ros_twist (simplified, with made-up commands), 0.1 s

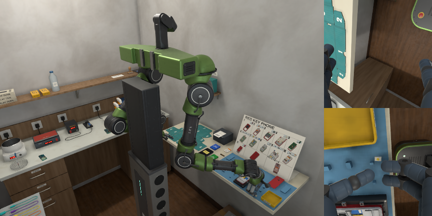R 357 -397 925, 6 0 -100, -100 0 -6, 9, tips 0 -13 129, 12 13 130, -12 13 130. L 159 232 1010, 45 6 -89, -88 -13 -45, 126, tips 0 75 145, 12 -74 147, -12 -74 147. Base. Camera -588 -930 1931, 49 77 -41, 83 -56 -6

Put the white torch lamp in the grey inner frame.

right_twist: {linear: {x: -0.004, y: -0.069, z: -0.020}, angular: {x: 0.01, y: -0.01, z: -0.70}}
right_gripper: {position: 0.010}
right_thumb: {thumb_x: 0.000, thumb_y: -0.012, thumb_z: 0.001}
right_index: {index_x: 0.000, index_y: 0.011, index_z: -0.001}
right_middle: {middle_x: 0.000, middle_y: 0.000, middle_z: 0.000}
left_twist: {linear: {x: 0.000, y: 0.000, z: 0.000}, angular: {x: 0.00, y: 0.00, z: 0.00}}
left_gripper: {position: 0.126}
left_thumb: {thumb_x: 0.000, thumb_y: 0.000, thumb_z: 0.000}
left_index: {index_x: 0.000, index_y: 0.000, index_z: 0.000}
left_middle: {middle_x: 0.000, middle_y: 0.000, middle_z: 0.000}
cmd_vel: {linear: {x: 0.000, y: 0.000}, angular: {z: 0.00}}
